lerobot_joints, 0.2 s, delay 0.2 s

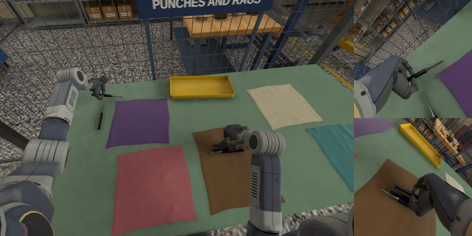R joints -7 -1 14 119 8 -82 -12, 424 -209 871, 0 0 -100, 99 11 0, 2, tips 18 35 107, 19 58 108, 7 45 65, -10 42 57, -22 41 52. L joints 32 59 -36 40 35 -56 -7, 699 383 878, 0 0 -100, -100 -6 0, 2, tips 17 -34 107, 19 -57 108, 6 -44 64, -10 -42 57, -22 -41 52. Torso joints 599. Base. Head 0 52. Camera 109 1 1453, 61 0 -79, 0 -100 0
{"right_j1.pos": -7.5, "right_j2.pos": -0.6, "right_j3.pos": 14.2, "right_j4.pos": 118.7, "right_j5.pos": 8.2, "right_j6.pos": -81.8, "right_j7.pos": -11.6, "right_grip.pos": 2, "right_thumb_x.pos": 18.1, "right_thumb_y.pos": 34.6, "right_thumb_z.pos": 106.5, "right_index_x.pos": 18.7, "right_index_y.pos": 57.5, "right_index_z.pos": 107.6, "right_middle_x.pos": 6.7, "right_middle_y.pos": 44.7, "right_middle_z.pos": 64.9, "right_ring_x.pos": -10.1, "right_ring_y.pos": 42.0, "right_ring_z.pos": 57.4, "right_little_x.pos": -21.7, "right_little_y.pos": 41.2, "right_little_z.pos": 52.2, "left_j1.pos": 32.0, "left_j2.pos": 59.1, "left_j3.pos": -36.1, "left_j4.pos": 40.4, "left_j5.pos": 35.0, "left_j6.pos": -56.2, "left_j7.pos": -7.4, "left_grip.pos": 2, "left_thumb_x.pos": 17.5, "left_thumb_y.pos": -33.6, "left_thumb_z.pos": 106.6, "left_index_x.pos": 18.8, "left_index_y.pos": -57.1, "left_index_z.pos": 107.9, "left_middle_x.pos": 6.2, "left_middle_y.pos": -44.4, "left_middle_z.pos": 64.5, "left_ring_x.pos": -10.0, "left_ring_y.pos": -42.4, "left_ring_z.pos": 57.3, "left_little_x.pos": -21.7, "left_little_y.pos": -40.9, "left_little_z.pos": 52.0, "t1.pos": 599.4, "forward.pos": 0.0, "left.pos": 0.0, "turn_left.pos": 0.0, "pan.pos": -0.1, "tilt.pos": 52.1}

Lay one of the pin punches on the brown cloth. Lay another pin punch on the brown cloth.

{"right_j1.pos": -7.7, "right_j2.pos": -1.6, "right_j3.pos": 13.9, "right_j4.pos": 117.8, "right_j5.pos": 7.8, "right_j6.pos": -79.9, "right_j7.pos": -10.9, "right_grip.pos": 0, "right_thumb_x.pos": 18.5, "right_thumb_y.pos": 37.8, "right_thumb_z.pos": 104.1, "right_index_x.pos": 18.8, "right_index_y.pos": 54.3, "right_index_z.pos": 105.9, "right_middle_x.pos": 6.7, "right_middle_y.pos": 44.2, "right_middle_z.pos": 65.2, "right_ring_x.pos": -10.1, "right_ring_y.pos": 41.8, "right_ring_z.pos": 57.4, "right_little_x.pos": -21.3, "right_little_y.pos": 40.8, "right_little_z.pos": 52.5, "left_j1.pos": 32.0, "left_j2.pos": 59.1, "left_j3.pos": -36.1, "left_j4.pos": 40.5, "left_j5.pos": 35.0, "left_j6.pos": -56.3, "left_j7.pos": -7.4, "left_grip.pos": 0, "left_thumb_x.pos": 17.9, "left_thumb_y.pos": -37.6, "left_thumb_z.pos": 104.6, "left_index_x.pos": 19.4, "left_index_y.pos": -52.3, "left_index_z.pos": 105.3, "left_middle_x.pos": 6.2, "left_middle_y.pos": -44.5, "left_middle_z.pos": 64.5, "left_ring_x.pos": -9.7, "left_ring_y.pos": -42.8, "left_ring_z.pos": 57.0, "left_little_x.pos": -21.1, "left_little_y.pos": -40.1, "left_little_z.pos": 52.6, "t1.pos": 599.5, "forward.pos": -0.2, "left.pos": -0.1, "turn_left.pos": 0.0, "pan.pos": -0.1, "tilt.pos": 52.1}
